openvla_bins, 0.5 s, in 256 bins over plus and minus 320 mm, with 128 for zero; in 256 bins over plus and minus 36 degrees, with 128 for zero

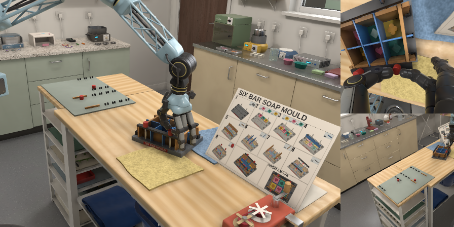R 3 69 1289, -15 85 50, 66 46 -59, 14, tips 0 -21 158, 30 95 176, 0 16 160, -30 95 177. Camera 681, 5 -91 -40

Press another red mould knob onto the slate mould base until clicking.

128 123 126 128 128 128 0 128 128 128 128 128 128 128 128 128 128 128 128
